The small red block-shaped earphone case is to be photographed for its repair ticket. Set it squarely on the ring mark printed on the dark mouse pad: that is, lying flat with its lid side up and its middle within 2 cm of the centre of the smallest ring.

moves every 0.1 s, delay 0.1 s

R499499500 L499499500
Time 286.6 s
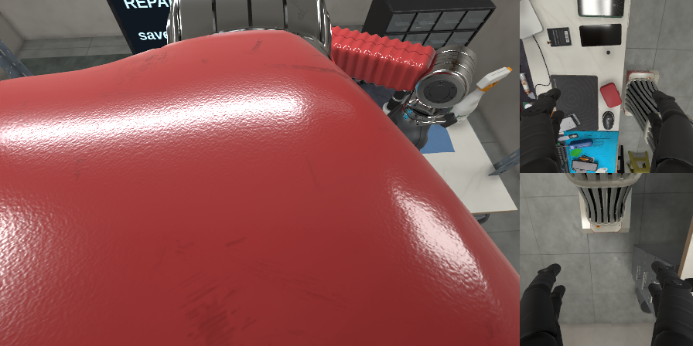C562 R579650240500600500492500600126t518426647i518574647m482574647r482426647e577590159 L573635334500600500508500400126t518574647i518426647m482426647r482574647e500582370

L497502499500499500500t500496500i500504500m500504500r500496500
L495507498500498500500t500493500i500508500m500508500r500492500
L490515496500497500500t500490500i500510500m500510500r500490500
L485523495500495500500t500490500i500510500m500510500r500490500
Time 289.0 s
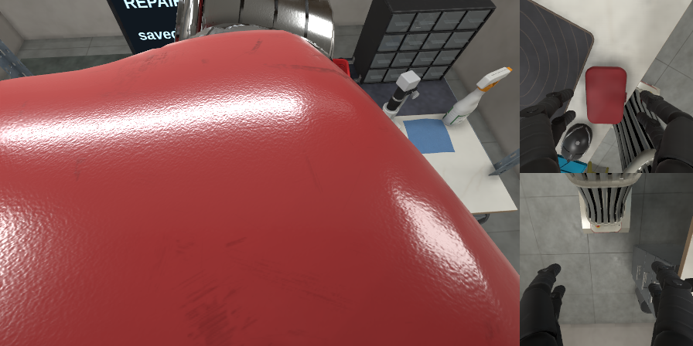C562 R579650240500600500492500600126t518426647i518574647m482574647r482426647e577590159 L552687326500600500549500413095t518556646i518444647m482444647r482556647e479600352

hold
L500499500
hold
L500501500t500495500i500502500m500502500r500498500
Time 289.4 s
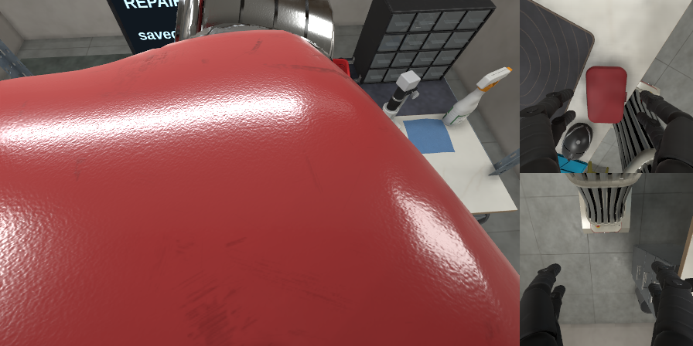C562 R579650240500600500492500600126t518426647i518574647m482574647r482426647e577590159 L552687326500600500549500413095t518556646i518444647m482444647r482556647e479600352

L499506500t500494500i500504500m500504500r500495500
L499513500i500504500m500504500
L499518500i500504500m500504500r500495500
L500519500t500494500i500513500m500513500r500488500
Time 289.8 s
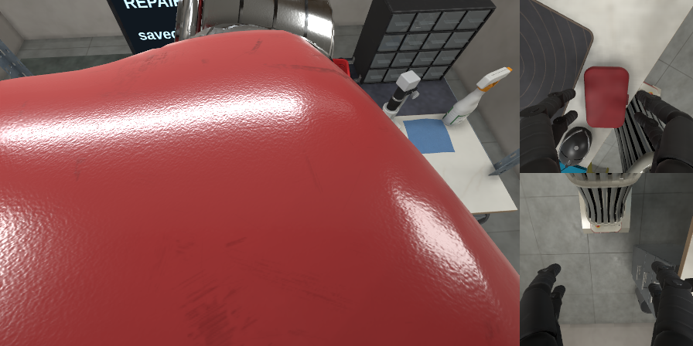C562 R579650240500600500492500600126t518426647i518574647m482574647r482426647e577590159 L551691326500600500549500413086t518550646i518448647m482448647r482552647e479601351

L500514500t500503500i500501500m500501500r500499500
L499509500t500502500i500501500m500501500r500499500
L499504500t500502500i500496500m500496500r500504500
hold
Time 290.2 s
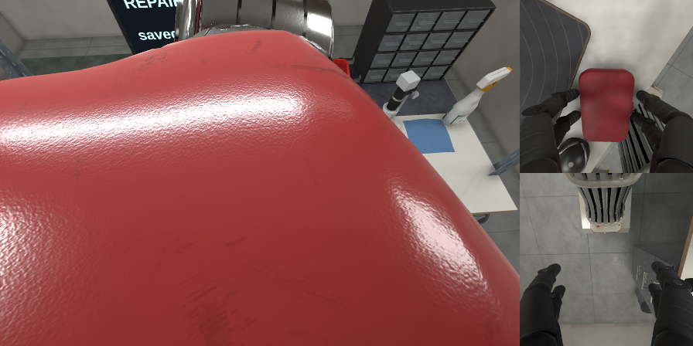C562 R579650240500600500492500600126t518426647i518574647m482574647r482426647e577590159 L551697326500600500549500413083t518551647i518452647m482452647r482547647e480604348

hold
Lt500498500
Lt500495500i500504500m500504500r500496500
Lt500494500
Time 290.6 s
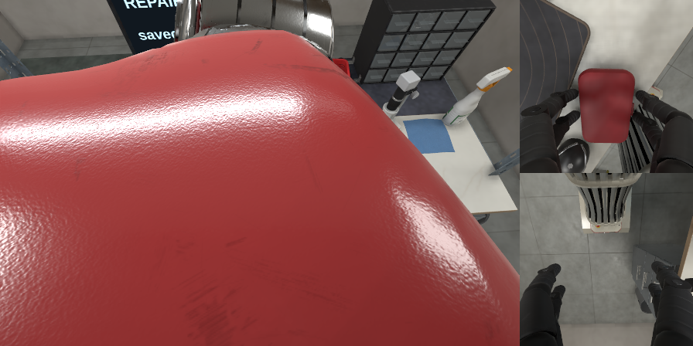C562 R579650240500600500492500600126t518426647i518574647m482574647r482426647e577590159 L551697326500600500549500413082t518549647i518451647m482451647r482549647e480604348

Li500504500m500504500r500495500
Li500505500m500505500r500495500
Lt500498500i500505500m500505500r500495500
Lt500496500i500505500m500505500r500495500
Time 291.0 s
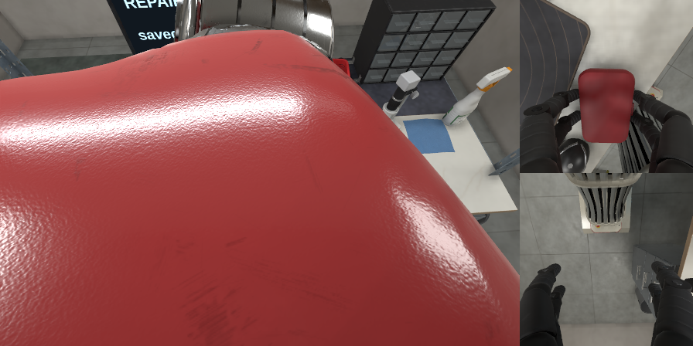C562 R579650240500600500492500600126t518426647i518574647m482574647r482426647e577590159 L551697326500600500549500413071t518544647i518457647m482457647r482543647e480604348

Lt500495500i500505500m500505500r500495500
Lt500495500i500505500m500505500r500495500
Lt500495500i500500499m500500499r500500499
Lt500497499i500505499m500505499r500495499
